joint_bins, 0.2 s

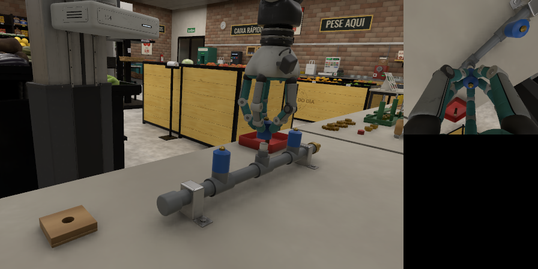R joints 14 70 56 0 54 -168, 736 -166 132, 0 0 -100, -90 44 0, 25, tips 0 -20 147, 19 -6 146, 12 17 147, -12 17 146, -19 -7 146. Torso joints 823. Camera 874 -692 243, -46 85 -26, 87 49 6

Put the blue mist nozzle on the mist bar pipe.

128 129 126 128 129 128 16 128 128 128 128 128 128 128 128 128 128 128 128 128 128 128 128
